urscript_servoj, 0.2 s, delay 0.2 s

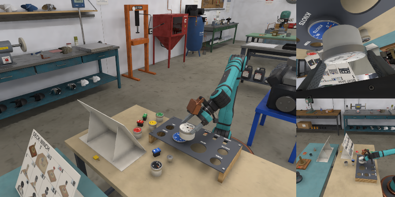R joints -11 -18 119 -46 47 66, 612 -12 1016, 66 -41 -63, 53 85 0, 91. Base. Camera 1383 393 1603, -67 -60 -44, -66 75 -1
servoj([-0.1943, -0.3059, 2.0728, -0.8111, 0.8229, 1.1561])
rq_move(45)
set_base([0.000, 0.000, 0.0000])

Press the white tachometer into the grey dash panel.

servoj([-0.3787, -0.2550, 2.0863, -0.9128, 0.9697, 1.4166])
rq_move(68)
set_base([0.000, 0.000, -0.0001])
